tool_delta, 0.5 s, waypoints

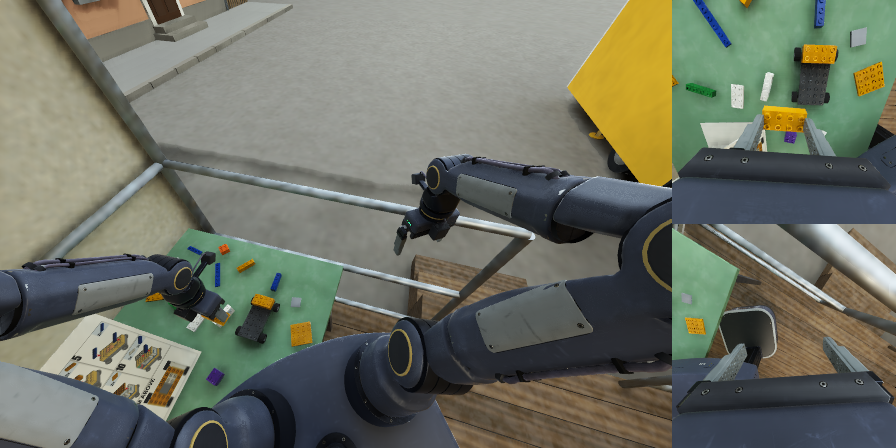R 212 509 340, 0 100 0, 94 0 34, 110. L -326 639 206, -1 100 0, 94 1 -33, 57. Base. Camera 805, 0 78 62, 100 0 0

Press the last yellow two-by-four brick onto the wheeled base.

R500500500500500500500 L506566582499500493490 B500500500
